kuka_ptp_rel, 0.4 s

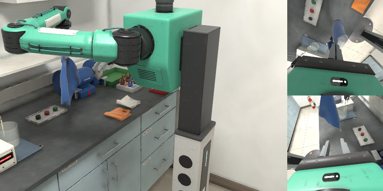R joints 72 58 -92 109 125 -34 -62, 541 -125 291, 8 84 -53, 100 -10 0, 36. L joints 94 30 -85 102 94 -96 -2, 560 85 415, 0 0 -100, -97 -26 0, 2. Torso joints 800. Base. Camera -547 1127 832, 48 -78 -39, -85 -53 1

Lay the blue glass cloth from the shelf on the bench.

R: PTP_REL {A1 2.78, A2 -0.17, A3 -2.85, A4 2.55, A5 -4.76, A6 4.22, A7 7.58}
L: PTP_REL {A1 0.56, A2 0.43, A3 -0.63, A4 0.92, A5 0.58, A6 0.89, A7 14.32}
L: GRIP(0.0)
